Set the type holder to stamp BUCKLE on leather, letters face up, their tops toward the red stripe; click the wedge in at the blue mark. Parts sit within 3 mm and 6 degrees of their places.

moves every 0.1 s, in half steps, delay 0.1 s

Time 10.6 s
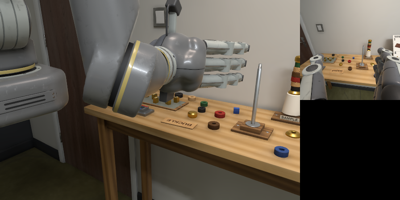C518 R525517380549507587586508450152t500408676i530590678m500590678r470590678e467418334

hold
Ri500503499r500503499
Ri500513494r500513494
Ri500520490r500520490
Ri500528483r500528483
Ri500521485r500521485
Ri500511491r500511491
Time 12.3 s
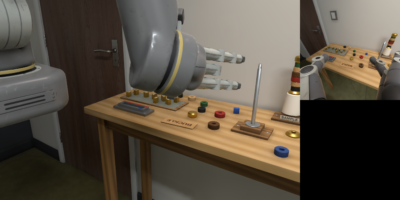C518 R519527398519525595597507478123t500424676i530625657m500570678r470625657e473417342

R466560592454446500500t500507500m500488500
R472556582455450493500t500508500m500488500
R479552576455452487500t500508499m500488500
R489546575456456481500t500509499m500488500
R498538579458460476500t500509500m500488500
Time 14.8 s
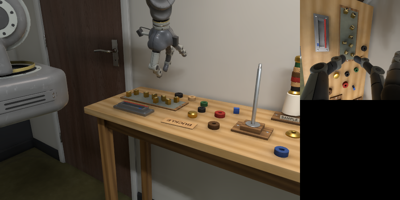C518 R511544481504592538557466575023t500476675i530625657m500522678r470624657e461411403

R493524514499498513500
R489542522495498522500
R485556529493498527500
R484564531489498528500
R484566531486498524500
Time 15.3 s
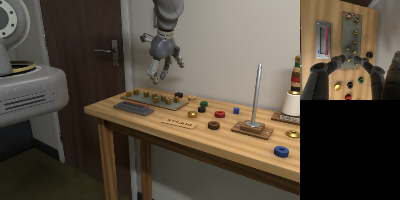C518 R508555486487593534560480577023t500476675i530625657m500522678r470625657e469418409

R486562526486498518500
R491554515490498511500
R495538505
R498520501
R500506500
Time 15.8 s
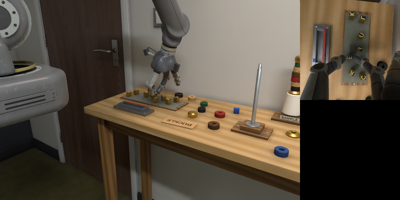C518 R505569491475593525560495580023t500476675i530625657m500522678r470625657e478432422

R500502500
hold
hold
R500500500
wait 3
R499506498
R499514498498498501500
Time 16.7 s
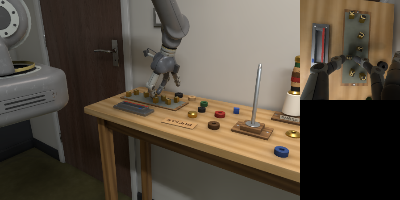C518 R505570491475593526560494579023t500476675i530625657m500522678r470625657e479433422

R500518500
R501518502500500500500t500503501m500495500
R500516500t500504501
R501512498t500504500m500494500
Rm500499500
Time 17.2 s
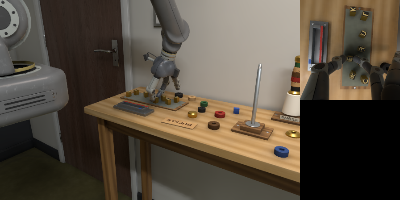C518 R505574491475594525560495580018t500477676i530625657m500519678r470625657e480436423

Rt500504498i500499501m500493497r500498502
Rt500508496i500495504m500486494r500494505
Rt500512495i500491508m500481492r500493506
R500498500t500511496m500483493r500492506
R500486500i500492506m500483493r500492506
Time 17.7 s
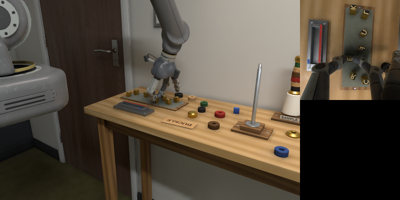C518 R505575491475594525560495580014t500479675i530620661m500517678r470620661e481436423

R498474501i500492506r500492506
R487462497i500492506r500492505
R471458491i500492505r500492505
R446468483i500496503r500492505
R423482477500502500500r500492505
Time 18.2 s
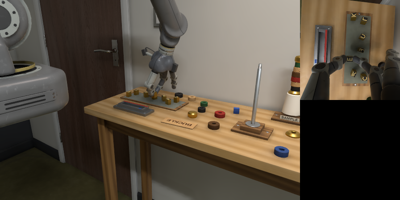C518 R502567490475594525560495580014t500479675i530608670m500517678r470608669e476430421

R413494476i500498501r500492504
R414502473500502500500i500500499r500493503
R421506476r500494503
R430506479
R453506486499500502500
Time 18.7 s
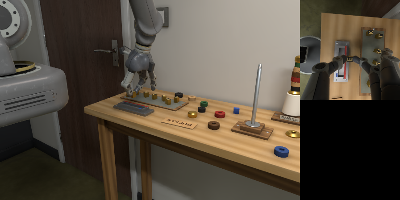C518 R480566483476594526562494579014t500479675i530602674m500517678r470597675e467420416

R475506492
hold
hold
R500500500
hold
hold
